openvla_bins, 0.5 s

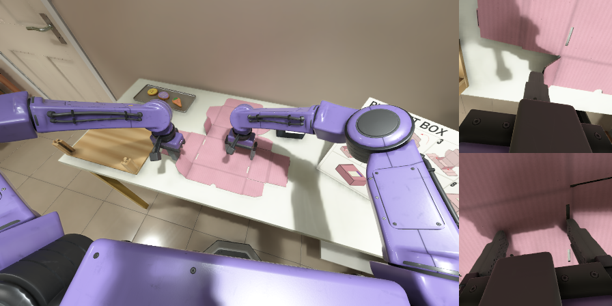R 45 0 725, 0 56 83, 96 25 -17, 94. L -204 11 644, -1 55 83, 96 25 -15, 0. Base. Head 7 56. Camera 617, 0 -56 -83

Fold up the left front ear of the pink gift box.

128 128 128 128 128 128 255 177 150 132 128 128 128 1 128 128 128 128 128
